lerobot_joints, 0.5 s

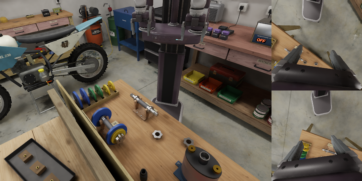R joints -7 -6 9 128 0 50 7, 310 -159 1210, 0 0 -100, 0 100 0, 94. L joints -5 11 -4 119 0 54 5, 380 159 1221, 0 0 -100, 0 100 0, 94. Torso joints 843. Base. Camera 1293 157 1554, -73 -28 -62, -32 95 -5
{"right_j1.pos": -6.9, "right_j2.pos": -6.3, "right_j3.pos": 8.8, "right_j4.pos": 127.7, "right_j5.pos": 0.0, "right_j6.pos": 49.8, "right_j7.pos": 6.9, "right_grip.pos": 100, "left_j1.pos": -5.2, "left_j2.pos": 10.8, "left_j3.pos": -3.8, "left_j4.pos": 119.2, "left_j5.pos": 0.0, "left_j6.pos": 53.9, "left_j7.pos": 5.2, "left_grip.pos": 100, "t1.pos": 843.0, "forward.pos": 0.0, "left.pos": 0.0, "turn_left.pos": 0.0}

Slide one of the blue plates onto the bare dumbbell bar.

{"right_j1.pos": -6.9, "right_j2.pos": -6.2, "right_j3.pos": 8.8, "right_j4.pos": 127.6, "right_j5.pos": 0.0, "right_j6.pos": 49.8, "right_j7.pos": 6.9, "right_grip.pos": 100, "left_j1.pos": -5.2, "left_j2.pos": 10.9, "left_j3.pos": -3.8, "left_j4.pos": 119.0, "left_j5.pos": 0.0, "left_j6.pos": 53.9, "left_j7.pos": 5.2, "left_grip.pos": 100, "t1.pos": 843.0, "forward.pos": 66.5, "left.pos": 37.0, "turn_left.pos": -4.4}
